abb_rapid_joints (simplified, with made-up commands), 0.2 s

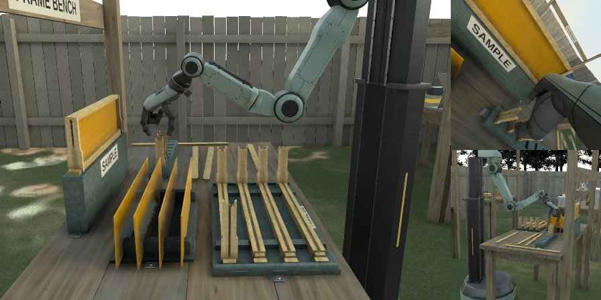R joints 13 21 99 -13 -83 -5, 673 -178 157, -6 -24 -97, 97 -26 0, 31, tips 19 22 149, 19 90 150, 8 53 89, -13 48 80. Torso joints 705. Base. Camera 851 1151 440, -29 -92 -26, -95 30 0
MoveAbsJ [12.8,21.2,99.0,-12.9,-82.9,-5.3], v10, fine, tool0;
g_MoveTo 30.8;
Set_thumb [19.0,21.7,148.9];
Set_index [19.1,90.4,149.6];
Set_middle [8.4,52.8,89.4];
Set_ring [-13.3,48.4,79.6];
Set_torso [704.5];
Set_base [0.0,0.0,0.0];

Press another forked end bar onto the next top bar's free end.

MoveAbsJ [12.6,20.8,98.5,-13.0,-82.0,-5.0], v40, fine, tool0;
g_MoveTo 25.5;
Set_thumb [19.0,26.7,148.9];
Set_index [19.1,87.4,150.6];
Set_middle [8.4,52.9,89.6];
Set_ring [-13.3,48.4,79.1];
